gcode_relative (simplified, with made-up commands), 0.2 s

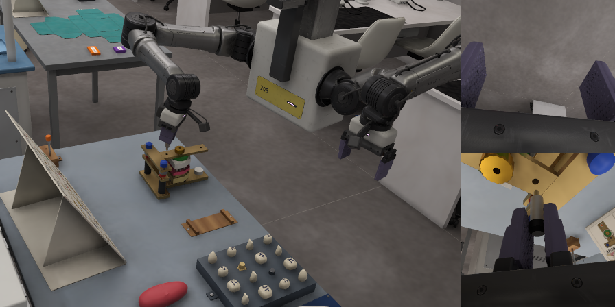R 470 -83 173, 11 -17 -98, 85 53 0, 14. L 333 474 346, 0 0 -100, 0 -100 0, 94. Base. Camera 1303 961 948, -62 -58 -52, -73 67 13

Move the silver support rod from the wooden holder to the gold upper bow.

T1 G91 G1 X-0.3 Y0.0 Z-5.2 A0.3 B0.4 C-0.1 S0.0
